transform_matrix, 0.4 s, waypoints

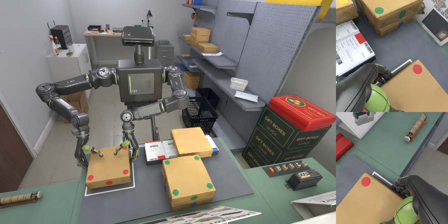R 467 -295 896, 35 62 -70, 25 -78 -57, 80, tips 15 -1 124, 21 94 125, 4 95 125, -12 94 122, -27 96 107. L 467 -143 896, 33 -61 -72, -26 -79 55, 81, tips 15 1 124, 21 -95 125, 4 -95 125, -12 -94 122, -27 -96 107. Base. Camera 1087 -100 1612, -79 23 -57, 24 97 6
right matrix: 0.902 0.254 0.349 0.467 -0.019 -0.784 0.620 -0.295 0.432 -0.566 -0.703 0.896; gripper: 0.080; thumb: 0.015 -0.001 0.124; index: 0.021 0.094 0.125; middle: 0.004 0.095 0.125; ring: -0.012 0.094 0.122; little: -0.027 0.096 0.107
left matrix: 0.906 -0.261 0.333 0.467 -0.004 -0.791 -0.611 -0.143 0.423 0.553 -0.718 0.896; gripper: 0.081; thumb: 0.015 0.001 0.124; index: 0.021 -0.095 0.125; middle: 0.004 -0.095 0.125; ring: -0.012 -0.094 0.122; little: -0.027 -0.096 0.107
base: 0.000 0.000 0.000

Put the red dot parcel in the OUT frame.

right matrix: 0.900 0.272 0.342 0.466 -0.017 -0.761 0.649 -0.284 0.436 -0.589 -0.680 0.869; gripper: 0.066; thumb: 0.015 -0.001 0.125; index: 0.021 0.080 0.126; middle: 0.004 0.079 0.124; ring: -0.012 0.092 0.122
left matrix: 0.904 -0.285 0.320 0.465 -0.012 -0.763 -0.647 -0.157 0.428 0.581 -0.693 0.870; gripper: 0.065; index: 0.021 -0.077 0.125; middle: 0.004 -0.078 0.124; ring: -0.013 -0.094 0.122
